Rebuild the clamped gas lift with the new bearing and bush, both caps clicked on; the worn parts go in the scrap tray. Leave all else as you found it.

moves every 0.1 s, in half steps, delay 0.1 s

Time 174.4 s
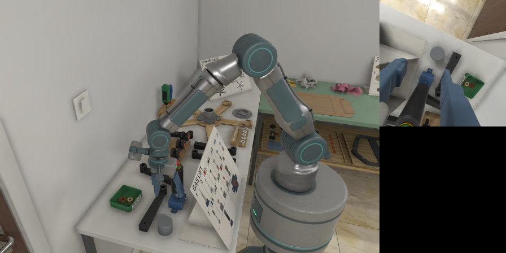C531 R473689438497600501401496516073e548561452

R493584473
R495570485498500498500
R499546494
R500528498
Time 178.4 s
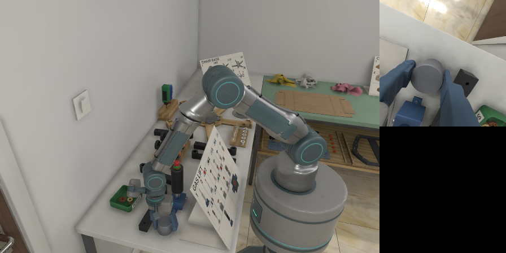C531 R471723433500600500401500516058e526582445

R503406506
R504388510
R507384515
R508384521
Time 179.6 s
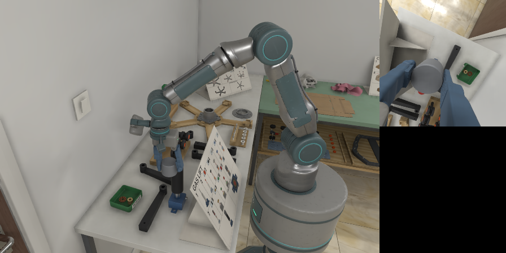C531 R477663450499600500401500516058e560553459

R527496579
R519534556
R509556529
R506562509
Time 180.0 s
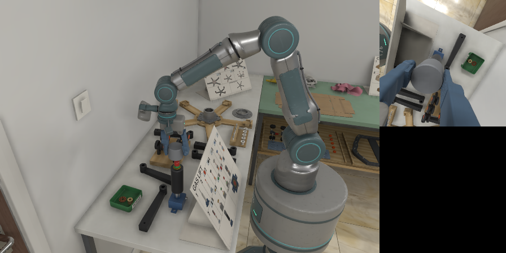C531 R481661466500600499401500516058e565551464

R504552501
R504536499
R502520500
R502508500
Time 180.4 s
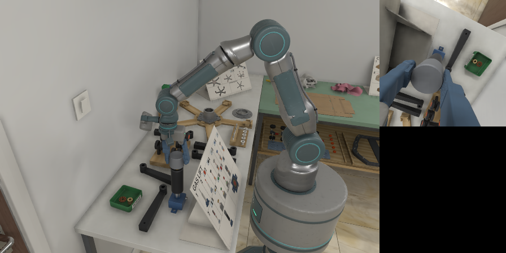C531 R482672467500600500401500516058e560553464

R502502500
hold
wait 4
R502496498
hold
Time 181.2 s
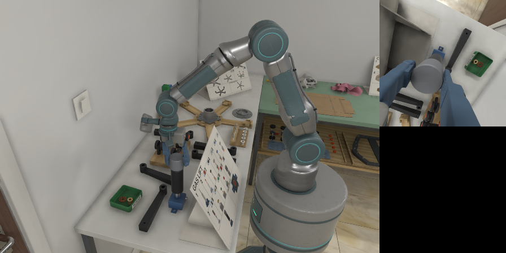C531 R482674467500600500401500516058e559554464

hold
hold
R502500500
R502504500
R502506500
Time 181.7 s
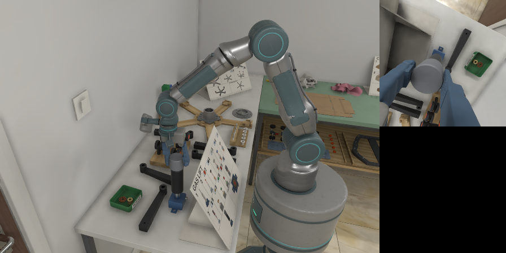C531 R482673467500600500401500516058e559554464

R502506500
R502506500
R504510499
R502498500
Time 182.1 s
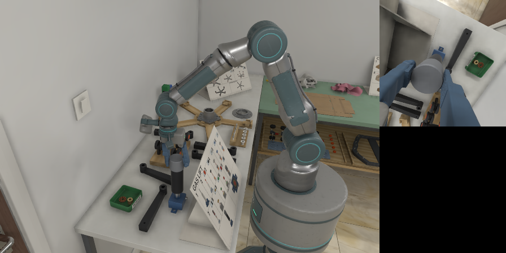C531 R482674467501600500401501516058e558554464

hold
hold
hold
hold
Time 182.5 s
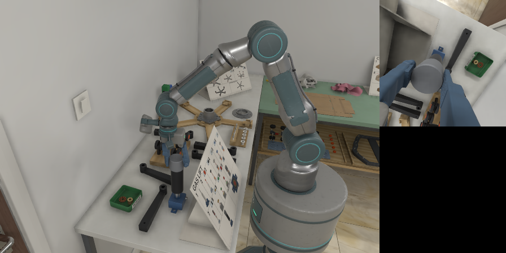C531 R482674467500600500401500516058e559554464

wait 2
R504498501
R504500501
R504502499
R502506500
R502506500
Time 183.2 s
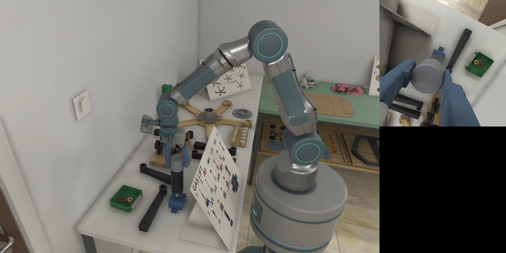C531 R482675467500600500401500516058e559554464

R502504500
R502502500
hold
hold
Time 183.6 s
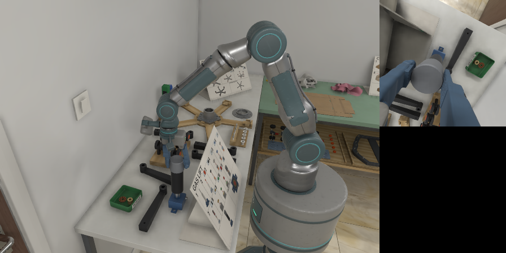C531 R482676467500600500401500516058e558554464

hold
R502500500
R502506500
R502510500
R502512500
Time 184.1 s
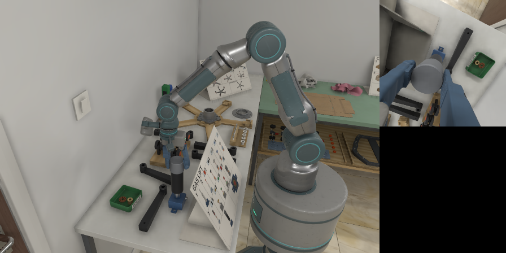C531 R482677467500600500401500516058e557554464

R502516500
R502518500
hold
hold
R502512500
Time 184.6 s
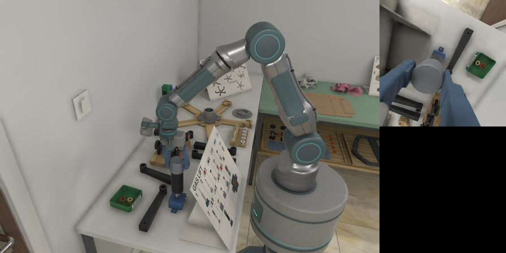C531 R482677467501600500401501516058e556555464

R502506500
R502500500
R502494502
hold
hold
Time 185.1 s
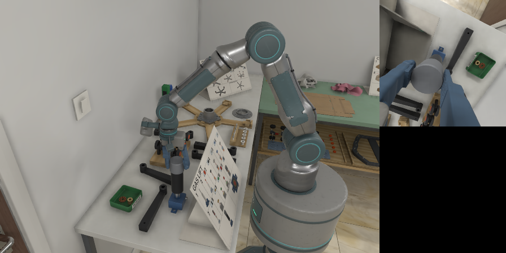C531 R482677467500600500401500516058e557555464

R504496499
R502498500
hold
R502498500500500500512
hold
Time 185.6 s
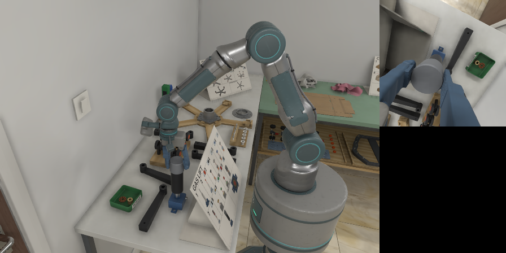C531 R482677467500600500401500516058e557555464

hold
hold
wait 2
R502486502
R500470502
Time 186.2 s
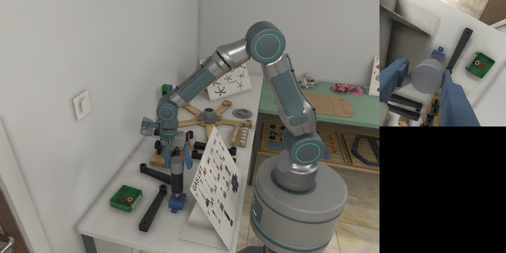C531 R482677467500600500401500516070e557555464

R500442500
R500418500
R508402499
R518396499500500500520
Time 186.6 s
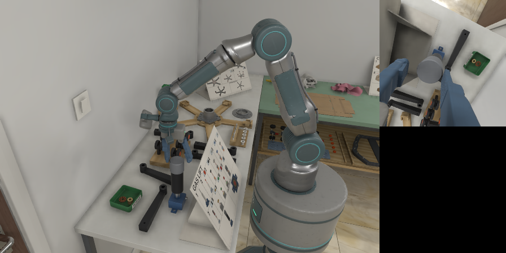C531 R482667467500600500401500516070e563552464

R538400498
R552412497
R564436497
R564458497
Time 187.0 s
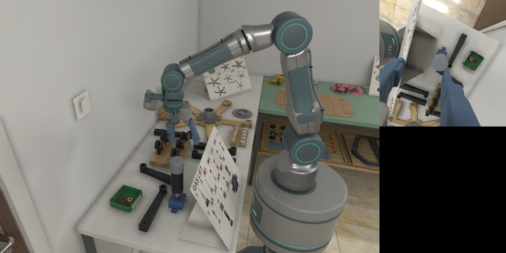C531 R488647467499600500401499516086e577547464

R551480499
R534492498
R516498499
hold
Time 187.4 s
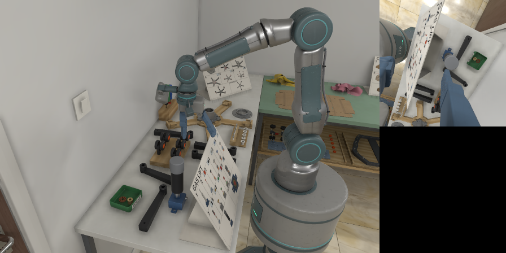C531 R498642466499600500401499516090e588544463

hold
hold
hold
hold
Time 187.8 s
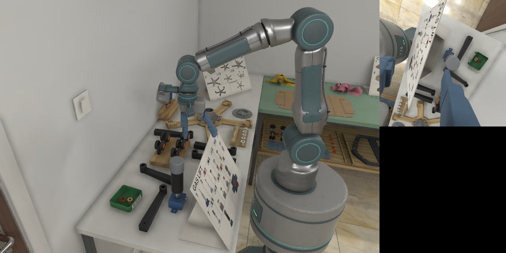C531 R499642466500600500401500516090e588544463

hold
hold
hold
hold
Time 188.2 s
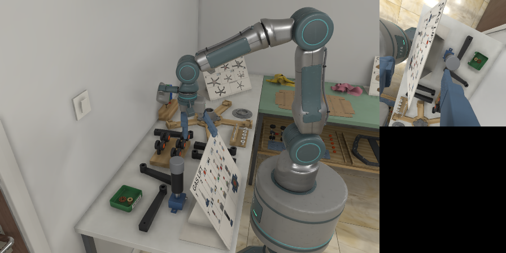C531 R499642466500600500401500516090e588544463

hold
hold
hold
hold
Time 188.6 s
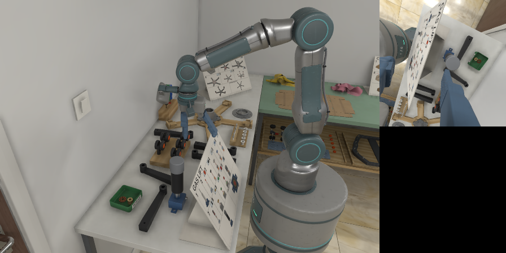C531 R499642466500600500401500516090e588544463

done
